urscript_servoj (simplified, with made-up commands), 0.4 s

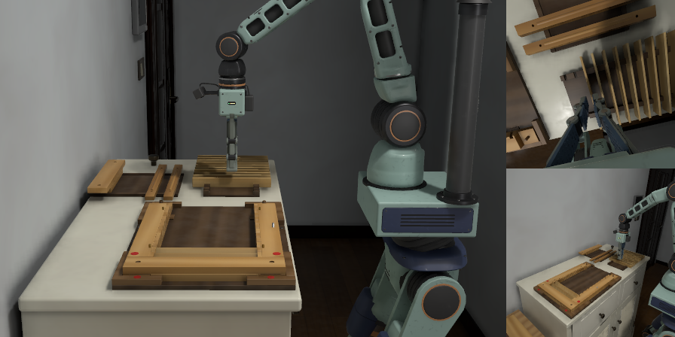R joints -6 9 -16 118 3 53 -12, 416 -58 61, 0 0 -100, 1 -100 0, 13. Torso joints 409. Base. Camera 389 1626 480, -1 -97 -25, -100 1 1
servoj([-0.0983, 0.1645, -0.2719, 2.0579, 0.0606, 0.9267, -0.2115])
rq_move(231)
set_torso([0.409])
set_base([0.000, 0.000, 0.0000])

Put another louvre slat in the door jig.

servoj([-0.0947, 0.1780, -0.2725, 2.0680, 0.0608, 0.9017, -0.2172])
